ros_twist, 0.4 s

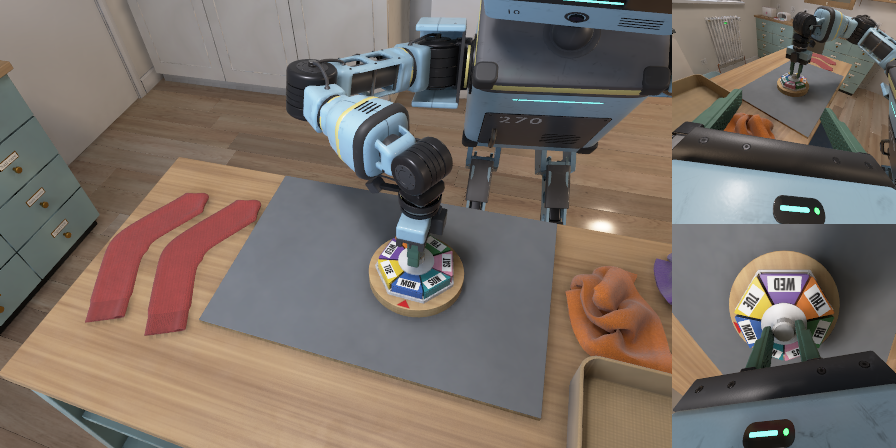R 535 -243 891, 0 -1 -100, -99 15 -1, 31. L 408 189 1072, 40 -88 -24, -91 -39 -12, 110. Base. Camera 1101 -201 1600, -64 -21 -74, -21 97 -9

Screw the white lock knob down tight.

right_twist: {linear: {x: -0.001, y: 0.000, z: 0.005}, angular: {x: 0.01, y: -0.01, z: 0.00}}
right_gripper: {position: 0.046}
left_twist: {linear: {x: 0.000, y: 0.000, z: 0.000}, angular: {x: 0.00, y: 0.00, z: 0.00}}
left_gripper: {position: 0.110}
cmd_vel: {linear: {x: 0.000, y: 0.000}, angular: {z: 0.000}}
